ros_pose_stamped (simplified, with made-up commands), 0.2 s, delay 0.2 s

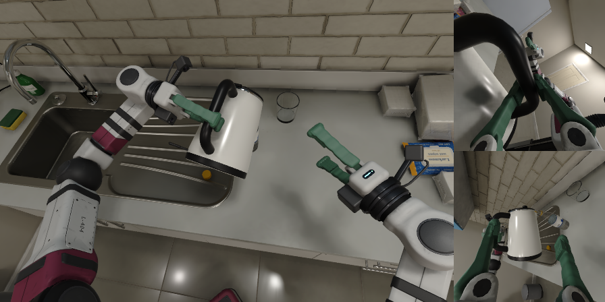R 577 197 335, 11 97 -23, 21 -25 -95, 100. L 445 363 372, 39 -92 -7, -26 -18 95, 13. Camera 332 88 741, 21 47 -86, 81 -58 -12
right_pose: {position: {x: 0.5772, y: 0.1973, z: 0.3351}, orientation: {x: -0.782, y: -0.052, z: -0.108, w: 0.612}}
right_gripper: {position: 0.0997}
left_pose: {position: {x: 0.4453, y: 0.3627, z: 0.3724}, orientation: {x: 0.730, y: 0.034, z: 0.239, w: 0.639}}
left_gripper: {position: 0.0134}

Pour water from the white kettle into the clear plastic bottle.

right_pose: {position: {x: 0.5754, y: 0.1959, z: 0.3362}, orientation: {x: -0.782, y: -0.052, z: -0.109, w: 0.612}}
right_gripper: {position: 0.1000}
left_pose: {position: {x: 0.4342, y: 0.3543, z: 0.3703}, orientation: {x: 0.736, y: -0.002, z: 0.268, w: 0.622}}
left_gripper: {position: 0.0002}
